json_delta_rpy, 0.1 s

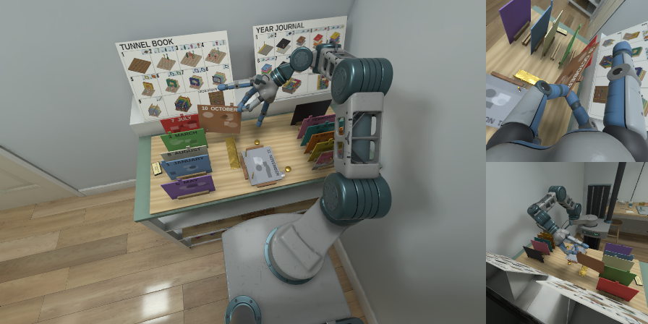R 577 59 209, 0 75 -66, 97 -16 -18, 0, tips 0 -7 156, 107 0 152, 0 8 157, -107 0 152. Base. Head -10 58. Camera 8 151 739, 52 -9 -85, -17 -99 0

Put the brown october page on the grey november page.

{"arm": {"position": {"x": -8.1, "y": -8.9, "z": 1.4}, "rotation": {"roll": 2.4, "pitch": 3.6, "yaw": -3.8}, "ring": {"ring_x": -2.2, "ring_y": 0.0, "ring_z": -1.3}}}
